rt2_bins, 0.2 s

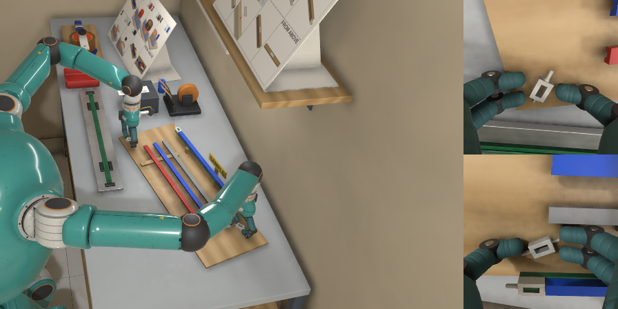R 628 -285 8, 0 0 -100, -7 100 0, 36, tips 0 -27 130, 12 26 130, -12 26 130. L 504 235 8, -1 0 -100, -20 -98 0, 29, tips 0 24 130, 12 -23 131, -12 -23 131. Base. Camera -171 -1181 1310, 48 60 -64, 84 -53 13

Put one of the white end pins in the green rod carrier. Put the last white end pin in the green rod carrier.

0 128 128 128 128 128 128 204 128 133 128 128 124 128 128 124 128 128 128 128 128 128 128 220 128 122 128 128 133 128 128 133 128 128 128 128
